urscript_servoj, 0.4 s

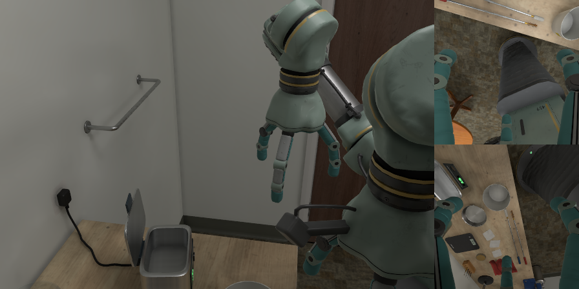R joints 3 120 43 127 -82 125 100, 229 -317 416, 1 0 -100, -1 100 0, 132, tips 0 -74 147, 64 37 147, -64 37 147. L joints 130 6 -87 84 -94 125 -52, 382 -39 445, 0 0 -100, 0 -100 0, 142, tips 0 82 147, 71 -41 147, -71 -41 147. Torso joints 450. Camera 661 104 786, -49 -73 -47, -83 56 -1
servoj([0.0547, 2.0969, 0.7460, 2.2236, -1.4321, 2.1896, 1.7378]) # right
rq_move(18) # right
set_thumb([0.000, -0.074, 0.147]) # right
set_index([0.064, 0.037, 0.147]) # right
set_middle([-0.064, 0.037, 0.147]) # right
servoj([2.2760, 0.1106, -1.5185, 1.4591, -1.6470, 2.1856, -0.9037]) # left
rq_move(0) # left
set_thumb([0.000, 0.082, 0.147]) # left
set_index([0.071, -0.041, 0.147]) # left
set_middle([-0.071, -0.041, 0.147]) # left
set_torso([0.450])

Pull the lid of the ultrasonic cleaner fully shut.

servoj([0.1689, 1.9555, 0.5034, 2.0858, -1.7232, 2.2957, 1.3033]) # right
rq_move(66) # right
set_thumb([0.000, -0.063, 0.147]) # right
set_index([0.050, 0.029, 0.147]) # right
set_middle([-0.050, 0.029, 0.147]) # right
servoj([2.2759, 0.1095, -1.5170, 1.4602, -1.6465, 2.1849, -0.9002]) # left
